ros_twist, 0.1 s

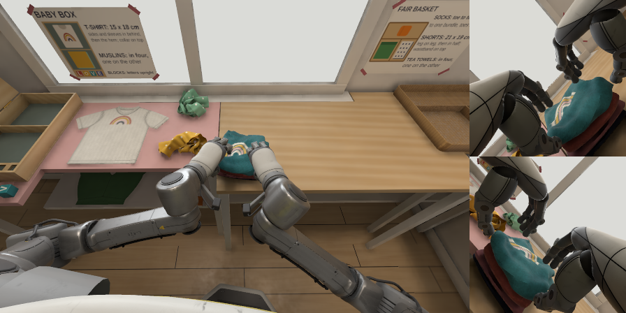R 520 2 964, 52 6 -85, 77 40 50, 51, tips 13 17 134, 25 84 135, 6 85 135, -12 85 131. L 521 112 964, 52 -7 -85, -81 28 -52, 51, tips 13 -17 134, 25 -84 135, 7 -85 135, -12 -85 131. Base. Head 9 52. Camera 128 12 1495, 61 9 -78, 15 -99 0

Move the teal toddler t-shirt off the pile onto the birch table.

right_twist: {linear: {x: 0.011, y: 0.006, z: -0.036}, angular: {x: -0.01, y: 0.03, z: -0.06}}
right_gripper: {position: 0.051}
right_thumb: {thumb_x: 0.000, thumb_y: 0.000, thumb_z: 0.000}
right_index: {index_x: 0.000, index_y: 0.000, index_z: 0.000}
right_middle: {middle_x: 0.000, middle_y: 0.000, middle_z: 0.000}
right_ring: {ring_x: 0.000, ring_y: 0.000, ring_z: 0.000}
left_twist: {linear: {x: 0.026, y: 0.010, z: -0.040}, angular: {x: 0.00, y: 0.00, z: 0.00}}
left_gripper: {position: 0.051}
left_thumb: {thumb_x: 0.000, thumb_y: 0.000, thumb_z: 0.000}
left_index: {index_x: 0.000, index_y: 0.000, index_z: 0.000}
left_middle: {middle_x: 0.000, middle_y: 0.000, middle_z: 0.000}
left_ring: {ring_x: 0.000, ring_y: 0.000, ring_z: 0.000}
cmd_vel: {linear: {x: 0.000, y: 0.000}, angular: {z: 0.00}}
head: {pan: 0.00, tilt: 0.00}
